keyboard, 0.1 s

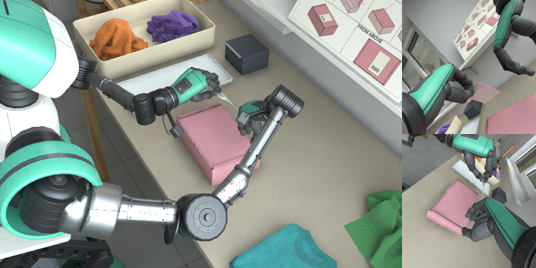R 134 937 942, -1 100 0, -46 0 89, 26, tips 15 27 124, 21 68 125, 4 67 125, -12 68 122, -28 70 109. L 46 884 1065, 59 59 54, -57 79 -25, 0, tips 16 -39 123, 21 -51 125, 4 -51 125, -12 -46 121, -28 -49 109. Base. Camera 1871, 1 70 71, 100 -1 0

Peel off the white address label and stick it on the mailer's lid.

R> d1 s1 x1 L> d4 f1 s13
